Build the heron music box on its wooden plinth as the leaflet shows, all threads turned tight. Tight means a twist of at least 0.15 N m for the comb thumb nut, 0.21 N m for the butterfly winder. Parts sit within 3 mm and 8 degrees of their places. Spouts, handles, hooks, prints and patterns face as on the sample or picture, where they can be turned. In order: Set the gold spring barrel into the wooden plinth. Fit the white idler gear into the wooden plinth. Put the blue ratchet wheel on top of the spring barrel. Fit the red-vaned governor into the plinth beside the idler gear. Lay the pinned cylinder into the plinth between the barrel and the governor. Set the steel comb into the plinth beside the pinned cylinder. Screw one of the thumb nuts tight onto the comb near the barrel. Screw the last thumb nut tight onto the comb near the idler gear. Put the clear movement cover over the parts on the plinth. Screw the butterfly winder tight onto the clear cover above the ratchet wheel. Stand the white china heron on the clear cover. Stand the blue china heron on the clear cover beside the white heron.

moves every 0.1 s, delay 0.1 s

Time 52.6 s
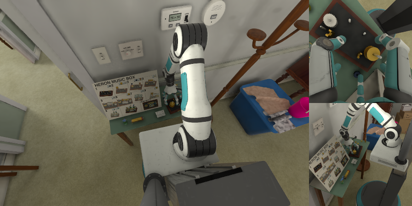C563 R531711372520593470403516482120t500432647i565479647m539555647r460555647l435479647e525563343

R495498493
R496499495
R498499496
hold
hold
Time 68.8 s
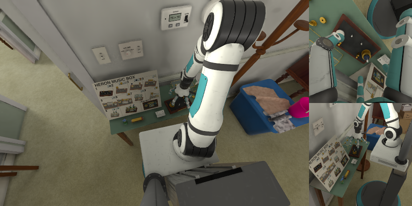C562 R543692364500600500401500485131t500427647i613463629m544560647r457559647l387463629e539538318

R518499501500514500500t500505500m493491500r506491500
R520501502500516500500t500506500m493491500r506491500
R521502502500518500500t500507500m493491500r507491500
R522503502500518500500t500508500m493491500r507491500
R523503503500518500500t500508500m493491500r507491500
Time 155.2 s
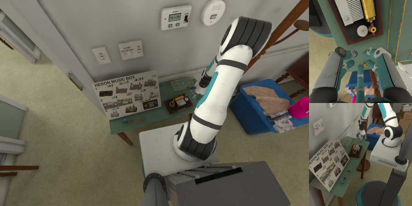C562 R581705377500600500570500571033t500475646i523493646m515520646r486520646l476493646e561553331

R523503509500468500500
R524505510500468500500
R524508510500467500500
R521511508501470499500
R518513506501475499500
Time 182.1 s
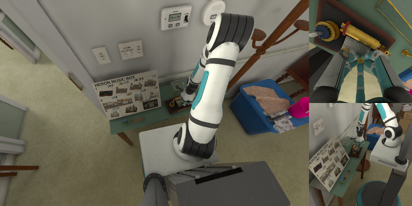C562 R556710366500600500599500486018t500483646i516495646m510514646r490514646l485495646e549551333

R500499500500553500500
R500499499500553500500
R500499499500545500500
R500499499500525500500
hold
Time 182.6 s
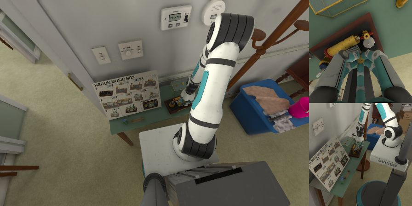C562 R556710366500600500547500411018t500483646i516495646m510514646r490513645l485495646e549551333

Rm496495497l504499498
hold
hold
hold
hold
hold
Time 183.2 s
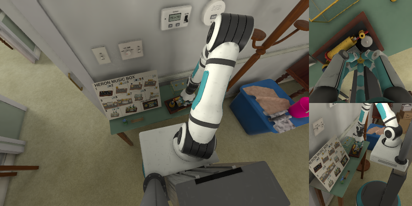C562 R556710366500600500541500409018t500483646i516495646m510514646r490513645l485494646e549551333

R500499499500512500500
R500499499500524500500t500506497i492503496m494492494r505494496l508502496
R500499499501528500500t500510495i488504493m491488491r508490493l513503493
R500499499501527500500i487505493r508489493
R500499499500517500500r507490493l513503493
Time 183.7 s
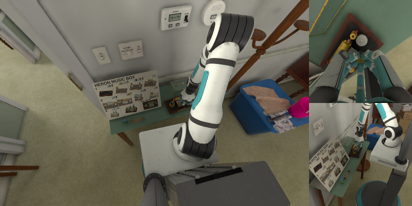C562 R556710366500600500514500401016t500483646i516495645m510513646r491513645l485495646e549551333

Rm490489492
Rt500510495
hold
Rt500508496i491503495m493491494r505493495l510502495
R500498499t500503499i497501499m498497499r502498499l503501499
R500497499t500499500i501500500m501500500r500501500l499500500
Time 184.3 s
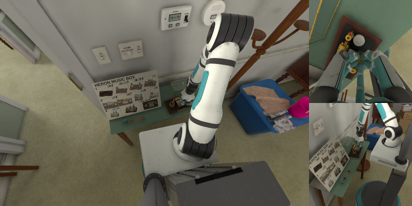C562 R556710366500600500499500400016t500483646i516495646m510513646r491512645l485495646e549551333

R500497499
R500497499500497500500t500499499m500501499r500500499
R500498499500479500500i501500499m500501499r499501499l499500499
R500499499500460500500t500498500i502499500m501502500r498502500l498499500
R501500500500451500500i502499500r499501500
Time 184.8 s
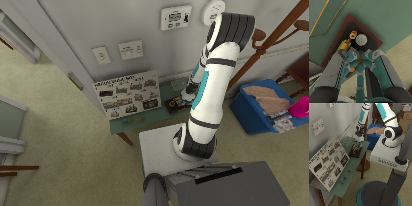C562 R556709366500600500520500402019t500482646i517494645m511514645r490513644l484494646e548551332

R501499500500450500500l498499500
R500499499500450500500t500498500m501501500r499502501l498499500
R500499499500449501500i501500501m501502501l498500501
R500500499500449501500r498503502l498500501
R501500499500449500500i501500501
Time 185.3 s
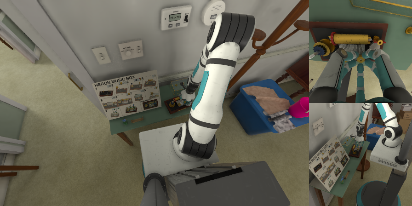C562 R556709366500600500591500459025t500479646i519494646m513516646r489516645l481493646e549551332

R500499499500449500500i501500500l499500500
R500499499500453500500t500501500i498501500m499499500r501499500l502501500
R500500499500471500500t500504500i495501500m497496500r503496500l505502500
R500501499500489500500
R500501500t500504500i497501500l503501500
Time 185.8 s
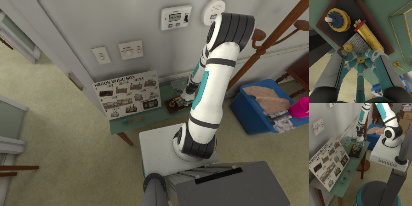C562 R556710366500600500595500531022t500481646i518494647m511515647r489515647l482494647e549551333

R501501499500504500500t500502499i496502498m497497498r502497498l504501498
R500500499500520500500t500504497i492503495m494493495r505493495l509503495
R500500499500536500500t500508495i486505492m491489492r508489492l514504492
R500500499501544500500t500506496i489504493m493491493r507491493l511504493
R500500499501542500500t500506497i488505493m492490493r507490493l512504492
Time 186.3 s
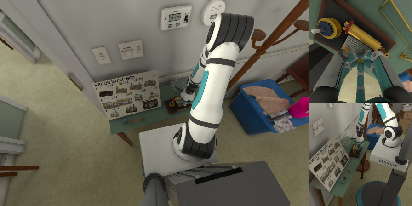C562 R556710366500600500600500504016t500484645i515494646m510513646r490513646l485495646e549551333

R500499499500526500500i488506492m492490493r507489493l513504492
R500499499500510500500t500504498i490506494m493492494r504491495l510503494
Rt500503498i492506495m494494495r503492496l508502496
Rt500504498i491507494m493493494r503491495l509502495
Rt500505497i489507493m492492494r504490494l511502494
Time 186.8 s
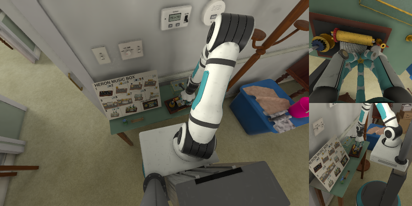C562 R556710366500600500593500464016t500484645i515494646m511513645r491514645l485496645e549551333

Rt500506497i487507492m491490493r506489493l512503493
R500500499m491491493
hold
R500500499r505489494
Ri487508492
Rl512502493
hold
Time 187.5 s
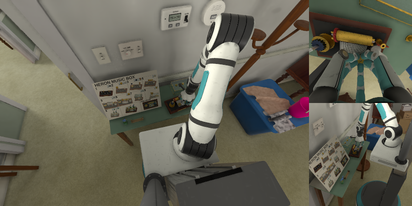C562 R556710366500600500593500464016t500484644i515494646m510513645r491513645l485495645e549551333

R500500499500506500500
R500500499500517500500
R500500499500525500500
R500500499500528500500
R500500499500522500500
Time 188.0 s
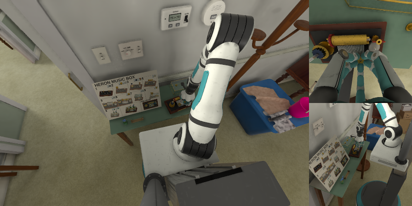C562 R556710366500600500584500445016t500484644i515494646m510512645r491513645l485495645e549551333

R500500499500511500500
Rm489492494l512501494
hold
hold
R500500499500514500500t500509495i483509488m486489490r508485491l517502491
R500500499500527500500t500510495i482510487m485488489r508484490l518502490
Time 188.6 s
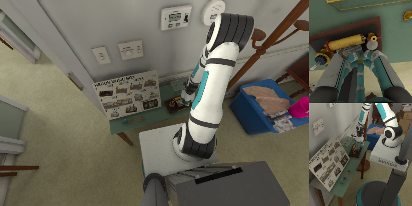C562 R556710366500600500571500429016t500484645i515494646m511512646r491513645l485496645e549551333

R500500499500520500500
R500500499500508500500l518501490
hold
Ri485508490m485489489l518499490
Rt500502499i491503495m494493495r506494495l509503495
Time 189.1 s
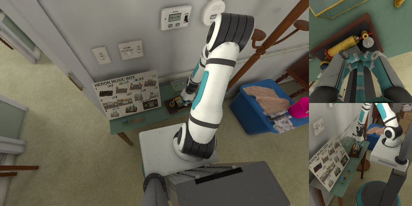C562 R556709366500600500550500413008t500489643i512496644m509510644r492510644l488496644e548551333

R500503498t500499501i497501499m498498499r502498499l502502499
R500502498t500497501i500500499m501501500r500501500l498500500
R500501498i501500499r499502500
R500501498500496500500t500496501m501502500l497500500
R500501498500480500500i501500500m501502501r498502501l497500501
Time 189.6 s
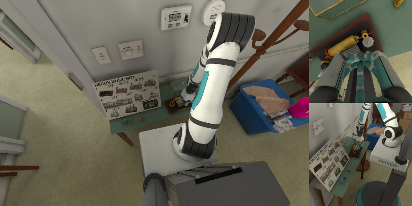C562 R557709366500600500550500413009t500488642i513496643m509510644r492510644l487496644e549551332

R500501498500464500500t500495502m502503501r498502501l497500501
R500501499500456500500t500495502i501500501
R500501499500454500500
R500501499500453500500i501497501
R500500498500453500500t500501500
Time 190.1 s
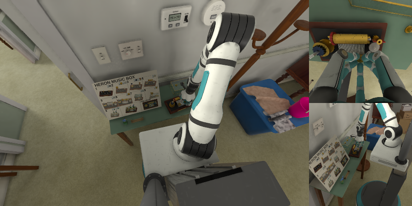C562 R557709366501600501590500457018t500483644i514499643m511513645r490513644l484496645e548551332

R500500498499453500500i501496501
R500500499499457500500t500497502i505494503m500502502r499503502l499498502
R500501499500473501500t500500502i505496503m498500502r501500502l501499502
R500502499t500499500i500499500m498499499r502499499l502500499
R500502499500499500500t500504498i493503497m496495496r504495496l507502496
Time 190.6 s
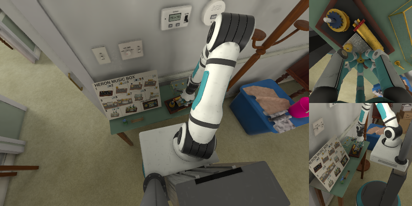C562 R557710366500600500595500530021t500481646i518494645m511515646r489514646l483495646e549551332

R500501499500503500500t500506497i490504496m494492495r506493495l509503495
R500500499500519500500t500506498i490504496m494492495r506492496l509503496
R500499499500536500500t500506498i490504495m493491495r506491495l510503495
R500500499500544500500t500506497i489505494m492490494r506490494l510503494
R500500499500542500500t500507496i488507493m489491493r506489494l511501494
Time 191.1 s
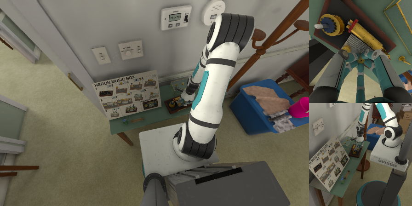C562 R557710365500600500600500504016t500484645i516493645m512513645r492513645l486497645e549551333

R500500499500527500500t500508496i489509493m486492492r505487493l513499493
Rt500509495i489511492m484492491r503486492l515496492
Rt500510495i489513492m483491491r503484492l516495492
Rt500511494i488514491m484490490r503483491l517494492
R500500499500503500500i487515490m484489489r503482490l518494491
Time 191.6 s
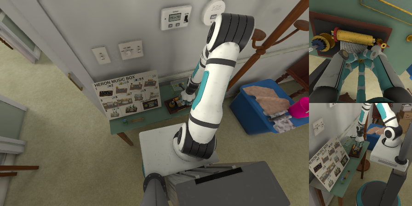C562 R556710366500600500594500465015t500484645i514491645m512512645r495514644l486500644e549551333

R500501499500515500500
R500502499500525500500t500509494i487507492m491488491r507488492l514502491
R500504499500519500500
hold
Rt500507496i486507491m491488491r507488491l514504491
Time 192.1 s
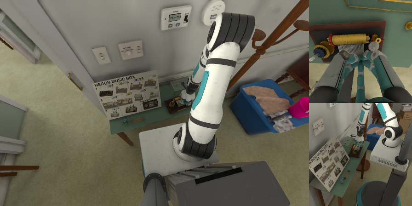C562 R557709366500600500582500443008t500488642i513493644m508510644r494510643l488496644e549551333

hold
R500503499
R500501499t500503498i491506494m494493494r504492494l509503494
R500499499t500496502i500503500m500501500r498501500l499499500
R500498499t500491504i507500503m504507503r494506503l492497503
Rt500490504i509500503m505508503r493508503l490497503
R500500499t500491503l492498503
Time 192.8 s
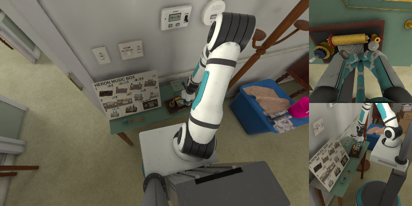C562 R557709365500600500581500442012t500486644i514495644m509511644r492511644l487496644e549550332

R500500499500497500500t500497501i504499501m502503501r497503501l496499501
R500500499500479500500
R501500499500459500500
R501500499500450500500
R500499500500449500500
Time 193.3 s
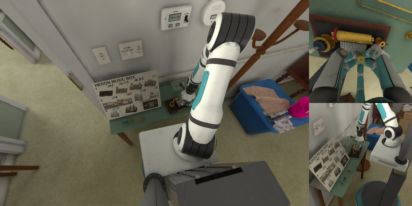C562 R557709365500600500595500469028t500478647i521493647m513517646r487517646l479494646e549550332

R500499500500448500500
R500499499500449500500
R500499499500464500500
R500499499500484500500
hold
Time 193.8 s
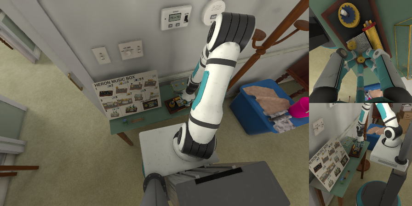C562 R556709365500600500584500554027t500478647i521493647m513517646r487517646l479494646e549550332

hold
R501502500
R501504501t500502500i498500500m499499500r501500501l501500500
R501504500t500505500i495501500m497496500r503497501l505501500
Rt500505500
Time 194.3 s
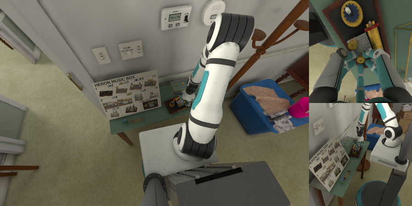C562 R557710366500600500583500556027t500478647i521493647m513517646r487517646l479494646e549551333

R500500499t500502500i498501500m499498500l502501500
R500500499500504500500t500504498i495502497m497496497r504495497l505502497
R500500499500520500500t500507496i490504495m494492495r506491494l509503495
R501500499500538500500r505492495
R500499499500547500500t500507496i491504495m494493495r504491495l509502496
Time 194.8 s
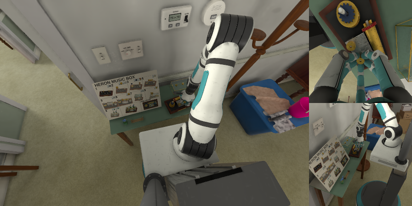C562 R557711366500600500586500551018t500483646i516494646m510514646r490515647l484495646e549552334

R500499499501546500500t500508496i491505495m492494495r504491495l510500495
R500499499501529500500i492508494m490494494r502489494l511498494
R501499500500511500500t500509496i491511494m488494494r501487494l513496494
Rt500510495i490512493m486493493r501484493l514496493
Ri490513492m486493492r501483492l516496492
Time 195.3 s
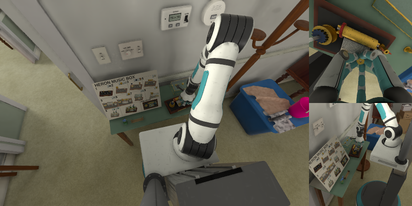C562 R557711366500600500599500487016t500484646i513491645m512511645r495515645l484498645e549552334

R501499499500502500500i490513492m486493492r500483492
R501499499500513500500t500510494i490514492
R501499499500522500500
R500499498500517500500i490510493m486495493r499482492
hold
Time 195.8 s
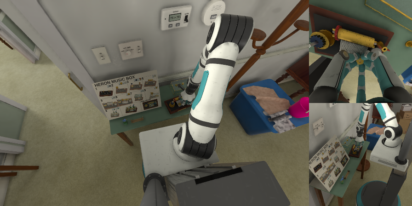C562 R557711366500600500595500470015t500484646i514496645m511510645r494515645l484496645e549552334

Rt500511494m486496493r498481492l517497491
hold
R500499498500503500500t500512493i488510492m484494492r499479490l521498489
R500499498500513500500t500514492i486510490m484493490r501478488l522498487
R500499498500522500500m483492490r505481488
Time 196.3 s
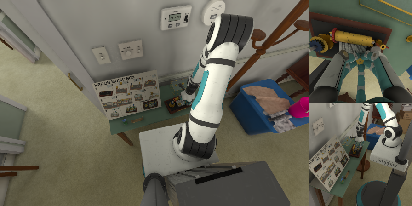C562 R557711366500600500593500464015t500484646i514495645m510511645r490512646l484496645e549552333

R500499499500517500500m482492490r508483489
R500499499500507500500i485510490m482493490r509484489l521497488
hold
hold
Rt500507496i492505495m492495495r504491495l511499495
R500498499t500499500i499500500m500499500r500499500l501500500
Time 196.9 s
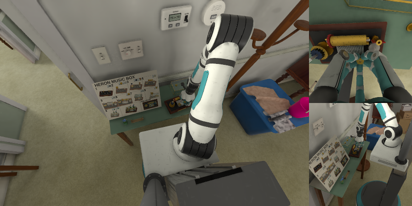C562 R557711366500600500584500445015t500484646i514495645m511511645r489511646l484496645e549552334

Ri501500500m500501500r499500500l499500500
Rr499500500
Rt500500499i501501499m499502499r499500499l500498499
Rt500499499r499500499l499498499
Rt500497500i503500500m500503500r498502500l498498500
Ri503500500r498502500
Rt500499500i502500500r499501500
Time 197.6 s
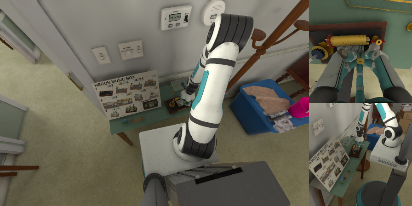C562 R557711366500600500583500445021t500481645i517494645m512513645r487514646l481495645e549552333

Rt500499500i502500500m501502500r500501500
R500498499i502499501m500502501r501502501l499499501
Rt500498501m500503501
R500498499r500502501l499499501
hold
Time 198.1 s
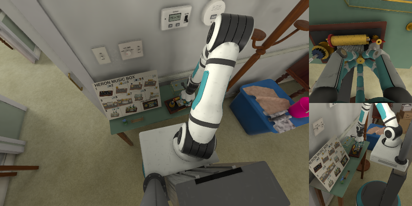C562 R557710366500600500583500445026t500478646i520493646m513517646r487517647l480494646e549551333

hold
Ri501500500r500501500
hold
R501495500
R501489500
R500484506500496500500
R500482517500490500500
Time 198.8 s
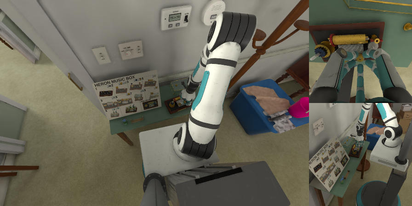C562 R557707366500600500584500445027t500478647i521493646m513517646r487518647l479494647e549550332

R501482530500483500500t500499500m501501500l499499500
R502485540500477500500
R502487547500473500500
R502488549500471500500
R502489549501471501500
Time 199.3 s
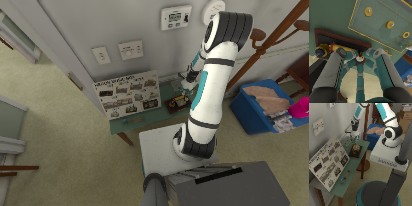C562 R557700384500600500597500476029t500477647i521493646m513518646r487518647l479493647e547550332

R502491548501472501500
R501494542500475500500
R501497534500480500500
R501501523501486500500
R501505513501492500500
